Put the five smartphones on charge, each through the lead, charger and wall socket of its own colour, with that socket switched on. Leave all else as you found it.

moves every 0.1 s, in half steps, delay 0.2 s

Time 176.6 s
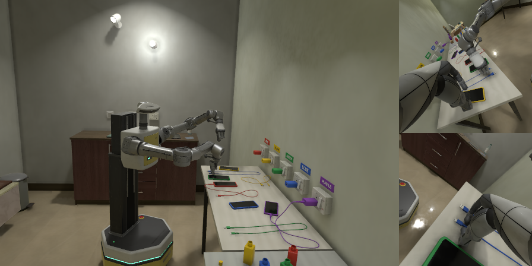C511 R531667732500600498490502599006t517535622i519566623m507547580r489543571e479611643 L545617787502600492480509598000t518461622i519436624m507453580r489456571e481597871

Rt501505500i500497501
Rt501504500i500497501
Rt501504500
R497510497t501504501i500497502
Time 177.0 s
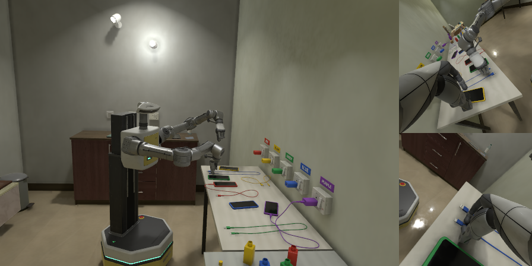C511 R531667732500600498490502599000t518540622i519563622m507547580r489543571e479611643 L545617787502600492480509598000t518461622i519436624m507453580r489456571e481597871

hold
Rt500499500i500502501
Rt500504498i500498499m500500499
Rt500505498i500496499m500500498r500501499
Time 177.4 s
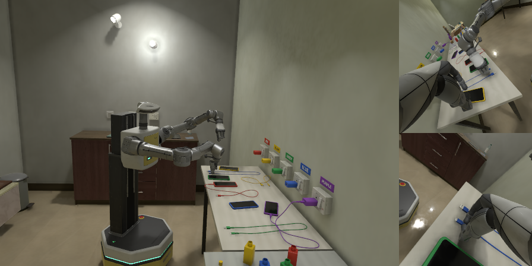C511 R531667732500600498490502599000t518543622i519561623m507547580r489543571e479611644 L545617787502600492480509598000t518461622i519436624m507453580r489456571e481597871

Rr500501498
R496510496i500497500m500500498
hold
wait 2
R496508496
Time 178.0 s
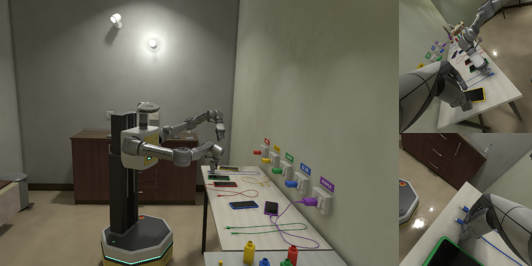C511 R531667732500600498490502599000t519544621i519560622m507547577r489544569e479611644 L545617787502600492480509598000t518461622i519436624m507453580r489456571e481597871

R496506496
R496504496
R497502497
R497500497
R497498497
R497494497
R496488498t500503499r500500499
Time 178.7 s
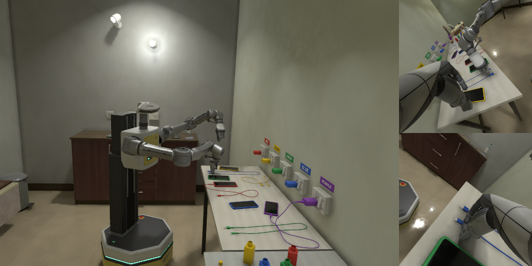C511 R531667732500600497490502599000t519544622i519561622m507547577r489544569e478611643 L545617787502600492480509598000t518461622i519436624m507453580r489456571e481597871

R496482498t500504499i501496499
R497478500t500505498i501495498m500500499
R497476500t500506498i501494498
R497474500t500507497i501493497r500500499
